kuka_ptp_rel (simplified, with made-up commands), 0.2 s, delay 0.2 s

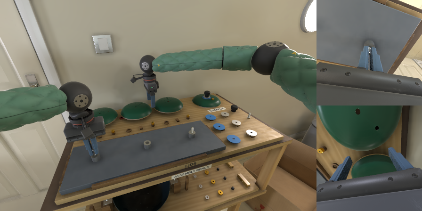R joints 104 17 -103 76 -75 84 -34, 905 33 88, 0 0 -100, 100 0 0, 90. L joints 125 63 -122 126 102 -81 61, 612 315 82, 0 0 -100, -5 100 0, 6. Torso joints 473. Base. Camera 182 187 455, 85 -23 -47, -28 -96 -4

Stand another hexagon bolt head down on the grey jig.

L: GRIP(28.2)
